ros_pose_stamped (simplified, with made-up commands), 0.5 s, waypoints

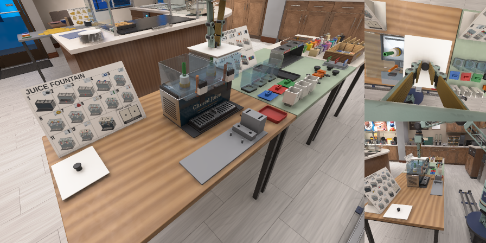R 791 -563 336, 0 1 -100, -44 -90 -1, 26. Base. Camera 518 269 558, 39 -69 -61, -89 -45 -6
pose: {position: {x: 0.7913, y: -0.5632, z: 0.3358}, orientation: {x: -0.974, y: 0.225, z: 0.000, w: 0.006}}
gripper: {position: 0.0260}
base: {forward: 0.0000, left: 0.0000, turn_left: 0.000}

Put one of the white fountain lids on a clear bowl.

pose: {position: {x: 0.7907, y: -0.5635, z: 0.3304}, orientation: {x: -0.974, y: 0.225, z: 0.000, w: 0.000}}
gripper: {position: 0.0160}
